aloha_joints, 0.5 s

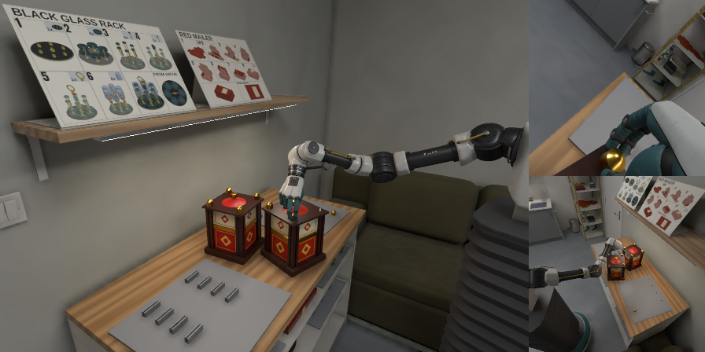R joints 37 57 62 78 -85 -51, 480 -583 244, 4 4 -100, 86 51 6, 17, tips 15 32 124, 24 64 125, 6 65 125, -10 42 56, -22 42 51. Torso joints 443. Base. Camera 1167 85 724, -60 -73 -33, -78 63 0
[0.649, 0.993, 1.077, 1.358, -1.480, -0.899, 0.18, 0.015, 0.032, 0.124, 0.024, 0.064, 0.125, 0.006, 0.065, 0.125, -0.010, 0.042, 0.056, -0.022, 0.042, 0.051, 0.443, 0.000, 0.000, 0.000]

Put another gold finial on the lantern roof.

[0.662, 0.967, 1.084, 1.283, -1.506, -0.888, 0.03, 0.016, 0.046, 0.120, 0.022, 0.057, 0.124, 0.006, 0.056, 0.122, -0.010, 0.043, 0.056, -0.022, 0.042, 0.051, 0.443, 0.000, 0.000, 0.000]
